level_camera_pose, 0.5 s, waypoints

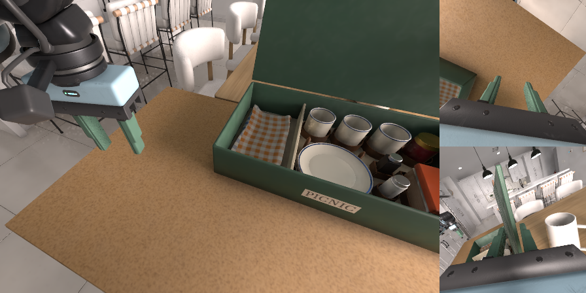R 576 98 366, -79 4 62, 61 17 77, 30. L -163 220 204, 0 100 0, -99 0 13, 49. Base. Head 0 48. Camera 392, 0 74 67, 100 0 0
R644524342421504562561517577030 L459555301500600500401500513049 B500500500 E500500

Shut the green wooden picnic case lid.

R643524342421504562561517577027
